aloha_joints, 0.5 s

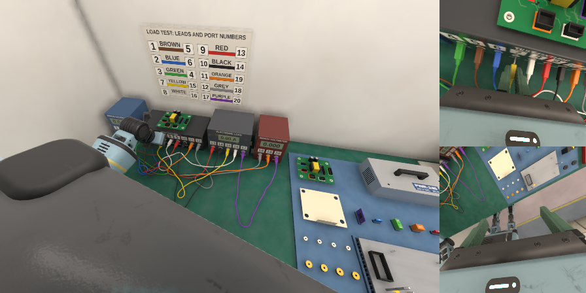R joints 130 43 -75 104 -61 115 -110, 377 -210 494, 0 0 -100, 0 -100 0, 110. L joints 18 38 9 95 32 -74 11, 475 534 49, 48 14 -86, 27 -96 -1, 11. Torso joints 493. Base. Head 28 47. Camera 117 37 616, 60 31 -73, 46 -89 0
[0.307, 0.669, 0.163, 1.657, 0.552, -1.294, 0.196, 0.10, 2.263, 0.745, -1.315, 1.807, -1.071, 2.012, -1.922, 1.00, 0.493, 0.000, 0.000, 0.000, 0.480, 0.822]

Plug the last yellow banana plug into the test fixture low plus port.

[0.342, 0.669, 0.147, 1.621, 0.550, -1.285, 0.186, 0.00, 2.264, 0.744, -1.315, 1.807, -1.071, 2.012, -1.921, 1.00, 0.493, 0.000, 0.000, 0.000, 0.480, 0.822]
